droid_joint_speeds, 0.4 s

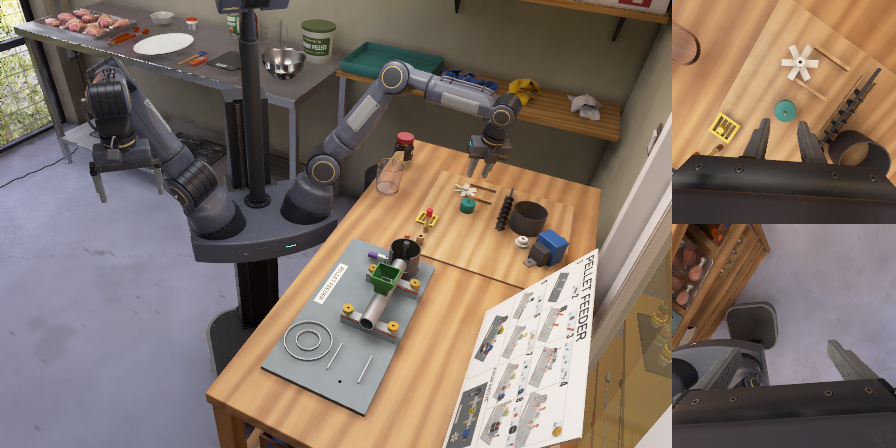R joints -34 -13 -26 89 -26 105 3, 298 -341 249, 0 0 -100, 0 -100 0, 110. L joints 65 16 29 64 -31 97 123, 294 596 147, -20 0 -98, 28 96 -5, 34. Torso joints 586. Base. Camera 1303 -235 910, -73 29 -62, 33 94 5

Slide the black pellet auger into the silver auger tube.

[0.00, 0.00, 0.00, 0.00, 0.00, 0.00, 0.00, 0.00, 0.13, 0.62, 0.17, -0.84, -0.09, -0.04, -1.16, 0.69, 0.001, 0.000, 0.000, 0.000]
